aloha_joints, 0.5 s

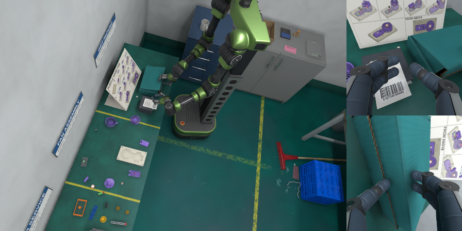R joints -48 0 89 -5 -85 62, 445 33 912, 70 -17 -69, 67 -17 72, 35, tips 0 -33 146, 12 19 148, -12 20 148. L joints 28 -1 82 61 -105 6, 506 223 951, 65 -51 -56, -61 -79 0, 16, tips 0 17 146, 12 -16 147, -12 -16 147. Torso joints 798. Base. Camera 633 1208 2666, -14 -43 -89, -99 3 14
[0.487, -0.016, 1.439, 1.058, -1.830, 0.109, 0.13, 0.000, 0.017, 0.146, 0.012, -0.016, 0.147, -0.012, -0.016, 0.147, -0.832, -0.002, 1.545, -0.094, -1.489, 1.086, 0.28, 0.000, -0.033, 0.146, 0.012, 0.019, 0.148, -0.012, 0.020, 0.148, 0.798, 0.000, 0.000, 0.000]

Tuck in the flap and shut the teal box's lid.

[0.488, -0.018, 1.442, 1.059, -1.832, 0.109, 0.12, 0.000, 0.017, 0.146, 0.012, -0.016, 0.146, -0.012, -0.016, 0.147, -0.762, 0.052, 1.439, 0.071, -1.537, 1.007, 0.25, 0.000, -0.033, 0.146, 0.012, 0.017, 0.147, -0.012, 0.017, 0.147, 0.798, 0.000, 0.000, 0.000]
